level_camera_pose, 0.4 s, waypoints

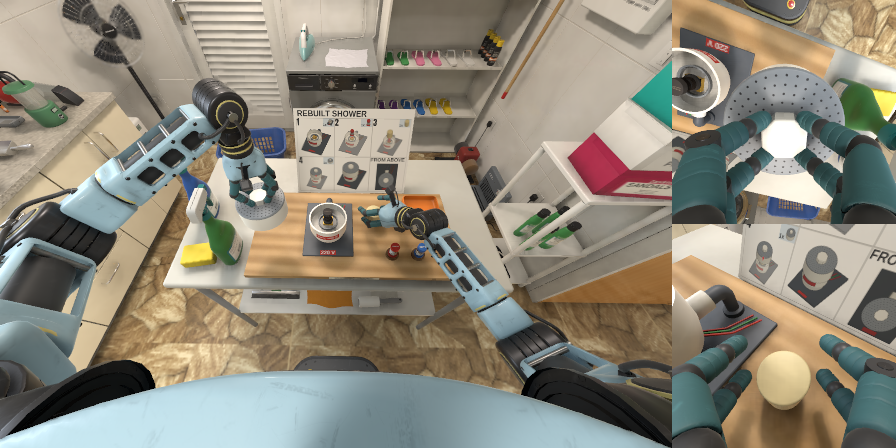R 119 589 455, -46 59 66, 82 0 57, 63, tips 19 -40 131, 19 39 131, -19 39 131, -19 -40 131. L -190 429 373, 0 100 0, -96 0 -30, 21, tips 19 18 130, 19 -19 130, -19 -17 130, -19 17 130. Base. Head 1 56. Camera 702, 0 83 56, 100 0 0
R530647364454559566582500557063t500500500i500500500m500500500r500500500 L453607343500600500404500470021t500500500i500500500m500500500r500500500 B500500500 E500500

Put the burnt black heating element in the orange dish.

R525635362452559565581500559053t500505500i500495500m500496500r500504500 L453607343500600500404500470006t499477490i503538476m503534479r503465478
